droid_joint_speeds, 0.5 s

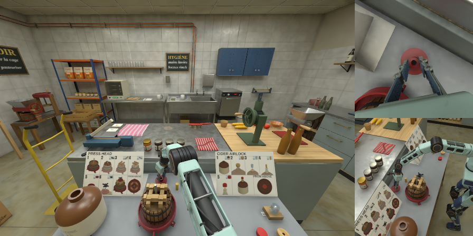R joints -19 69 0 59 10 39 -31, 688 259 50, 18 17 -97, 69 -73 0, 32. Torso joints 403. Base. Camera 14 135 817, 93 0 -37, 0 -100 0

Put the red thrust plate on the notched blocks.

[-0.06, -0.60, -0.06, 0.57, 0.06, 0.04, -0.02, 0.86, 0.000, 0.000, 0.000, 0.000]
